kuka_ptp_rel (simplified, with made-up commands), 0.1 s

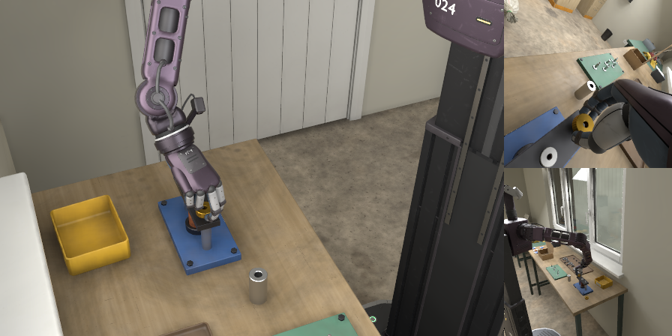R joints 75 54 -129 81 -27 34 68, 404 -241 111, 1 1 -100, 2 100 1, 22, tips 14 22 104, 20 55 105, 4 56 105, -8 35 47, -18 34 43. Torso joints 872. Base. Camera 929 442 939, -51 -55 -65, -73 68 0

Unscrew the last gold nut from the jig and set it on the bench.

PTP_REL {A1 -0.06, A2 -3.36, A3 0.22, A4 -4.16, A5 -3.04, A6 7.61, A7 -6.28}
GRIP(6.8)
